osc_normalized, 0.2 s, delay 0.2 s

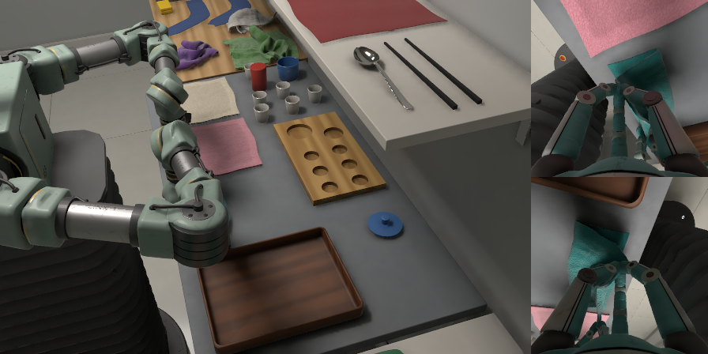R 369 -78 63, -2 1 -100, -96 29 2, 0, tips 0 -5 148, 5 3 148, -10 7 148. L 379 99 72, -1 0 -100, 100 7 -1, 1, tips 0 7 148, 8 -5 148, -8 -5 148. Base. Camera 374 -932 899, 16 74 -65, 96 -26 -6

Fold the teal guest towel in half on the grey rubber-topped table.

[0.107, -0.027, 0.067, -0.002, -0.017, 0.105, 0.77, 0.000, 0.000, 0.000, 0.000, 0.000, 0.000, 0.000, 0.000, 0.000, 0.098, 0.013, 0.057, -0.004, -0.001, -0.020, 0.74, 0.000, 0.000, 0.000, 0.000, 0.000, 0.000, 0.000, 0.000, 0.000, 0.000, 0.000, 0.000]
